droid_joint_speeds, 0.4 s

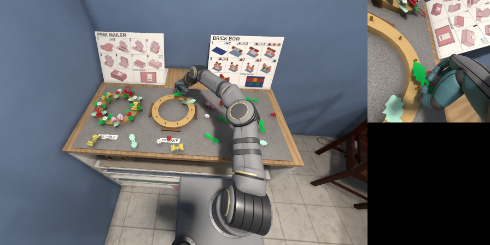R joints 10 70 58 51 -38 45 -27, 645 219 908, 0 0 -100, 62 78 0, 6, tips 15 26 91, 15 51 91, 5 37 56. Torso joints 540. Base. Camera 13 163 1502, 58 3 -81, 6 -100 0

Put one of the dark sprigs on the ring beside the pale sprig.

[-0.06, 0.15, 0.11, -0.25, 0.04, 0.18, -0.35, 0.97, 0.000, 0.000, 0.000, 0.000, 0.000, 0.000, 0.000, 0.000, 0.000, 0.000, 0.000, 0.000, 0.000]
